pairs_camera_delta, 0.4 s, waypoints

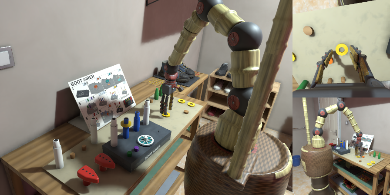R 131 74 1389, -6 89 45, -62 32 -72, 64. Camera 741, 6 -89 -45

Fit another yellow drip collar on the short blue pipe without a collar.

position x=-5 y=+19 z=+8
